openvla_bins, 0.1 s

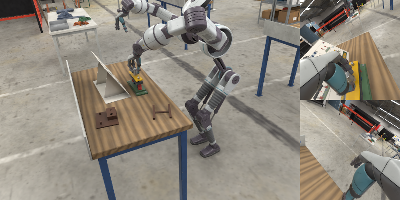R -255 -635 2164, 8 86 51, -64 -35 69, 119, tips 21 -14 152, 30 130 154, 6 130 155. L -107 -221 1818, 10 85 52, 68 32 -66, 27, tips 22 -34 153, 33 -81 154, 9 -83 155. Base. Camera 894, -8 -85 -52

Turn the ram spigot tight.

128 128 128 128 128 128 255 128 128 128 128 128 128 128 128 128 128 128 127 126 116 121 54 128 128 128 128 128 128 128 128 128 128 128 128
